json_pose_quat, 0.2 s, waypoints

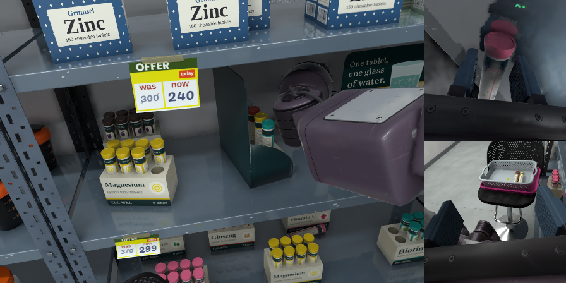R 328 -21 97, -28 96 -7, 96 28 4, 94. L 777 178 30, 16 -7 -98, -77 62 -17, 43. Camera -102 579 555, 85 -8 -52, -14 -99 -8
{"right": {"position": [0.328, -0.021, 0.097], "rotation": [0.536, -0.427, -0.594, -0.421], "gripper": 0.094}, "left": {"position": [0.777, 0.178, 0.030], "rotation": [0.056, -0.431, 0.898, -0.068], "gripper": 0.043}}

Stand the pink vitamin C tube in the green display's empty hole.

{"left": {"position": [0.779, 0.177, 0.022], "rotation": [0.057, -0.431, 0.898, -0.068]}}
